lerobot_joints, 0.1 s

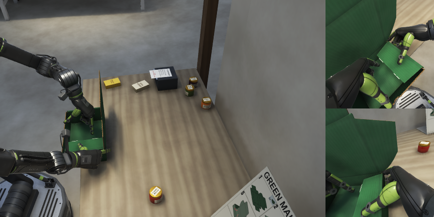R joints 88 31 -136 88 123 15 43, 535 -53 58, -7 78 -62, 99 -1 -13, 77, tips 30 -21 120, 21 103 125, 5 40 64, -9 37 59, -21 38 54. L joints 42 23 -49 101 43 -91 54, 456 44 95, -36 -21 -91, -93 10 35, 75, tips 15 18 120, 21 -104 125, 6 -40 64, -9 -38 58, -21 -37 55. Torso joints 446. Base. Camera 823 -827 989, -1 75 -67, 100 2 1
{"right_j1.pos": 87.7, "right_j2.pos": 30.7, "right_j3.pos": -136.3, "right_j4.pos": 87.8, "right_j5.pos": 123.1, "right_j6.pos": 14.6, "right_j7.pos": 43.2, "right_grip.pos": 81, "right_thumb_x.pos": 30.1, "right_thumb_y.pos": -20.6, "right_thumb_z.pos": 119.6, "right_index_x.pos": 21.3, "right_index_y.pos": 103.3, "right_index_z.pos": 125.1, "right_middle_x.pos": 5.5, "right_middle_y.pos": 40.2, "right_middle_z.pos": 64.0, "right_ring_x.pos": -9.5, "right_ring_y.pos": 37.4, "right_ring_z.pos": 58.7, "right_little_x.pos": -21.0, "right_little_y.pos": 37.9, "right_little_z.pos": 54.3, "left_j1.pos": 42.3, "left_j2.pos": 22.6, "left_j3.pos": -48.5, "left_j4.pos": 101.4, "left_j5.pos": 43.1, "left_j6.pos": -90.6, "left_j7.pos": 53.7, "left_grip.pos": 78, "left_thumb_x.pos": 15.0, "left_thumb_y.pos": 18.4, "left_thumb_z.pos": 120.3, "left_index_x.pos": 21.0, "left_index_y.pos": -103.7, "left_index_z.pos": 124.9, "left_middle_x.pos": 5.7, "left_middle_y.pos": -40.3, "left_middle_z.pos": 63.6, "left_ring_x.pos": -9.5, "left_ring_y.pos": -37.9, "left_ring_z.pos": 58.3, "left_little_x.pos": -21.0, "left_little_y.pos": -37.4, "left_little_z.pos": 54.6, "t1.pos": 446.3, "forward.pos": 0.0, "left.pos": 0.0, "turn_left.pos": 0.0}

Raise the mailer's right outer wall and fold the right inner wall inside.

{"right_j1.pos": 87.5, "right_j2.pos": 30.6, "right_j3.pos": -136.5, "right_j4.pos": 87.7, "right_j5.pos": 122.9, "right_j6.pos": 15.1, "right_j7.pos": 42.8, "right_grip.pos": 65, "right_thumb_x.pos": 26.9, "right_thumb_y.pos": -17.1, "right_thumb_z.pos": 121.5, "right_index_x.pos": 21.6, "right_index_y.pos": 102.1, "right_index_z.pos": 125.4, "right_middle_x.pos": 5.5, "right_middle_y.pos": 40.2, "right_middle_z.pos": 63.9, "right_ring_x.pos": -10.0, "right_ring_y.pos": 37.4, "right_ring_z.pos": 59.3, "right_little_x.pos": -20.4, "right_little_y.pos": 37.3, "right_little_z.pos": 54.8, "left_j1.pos": 42.8, "left_j2.pos": 23.4, "left_j3.pos": -46.5, "left_j4.pos": 100.5, "left_j5.pos": 47.4, "left_j6.pos": -86.4, "left_j7.pos": 46.9, "left_grip.pos": 80, "left_thumb_x.pos": 15.0, "left_thumb_y.pos": 18.3, "left_thumb_z.pos": 120.3, "left_index_x.pos": 21.0, "left_index_y.pos": -105.5, "left_index_z.pos": 124.1, "left_middle_x.pos": 5.7, "left_middle_y.pos": -40.3, "left_middle_z.pos": 63.6, "left_ring_x.pos": -9.4, "left_ring_y.pos": -37.8, "left_ring_z.pos": 59.1, "left_little_x.pos": -20.5, "left_little_y.pos": -37.5, "left_little_z.pos": 54.5, "t1.pos": 446.3, "forward.pos": -0.2, "left.pos": 0.0, "turn_left.pos": 0.0}
